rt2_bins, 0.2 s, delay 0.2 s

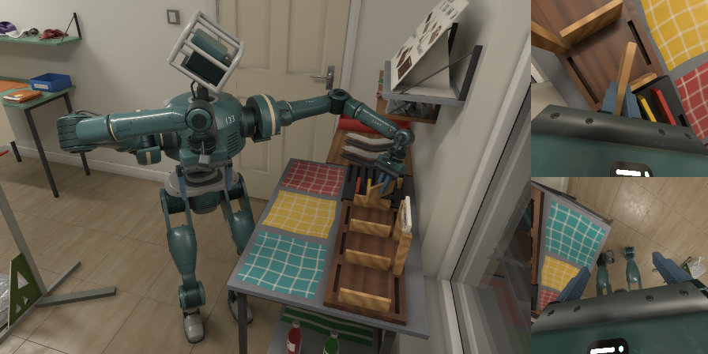R 403 -105 1101, 0 0 -100, 0 -100 0, 110. L 330 583 885, 6 -34 -94, -99 -14 -1, 11. Base. Camera 1184 -295 1629, -77 36 -52, 41 91 2

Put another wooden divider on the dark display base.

0 128 128 128 128 128 128 0 139 131 127 128 128 157 255 128 128 128
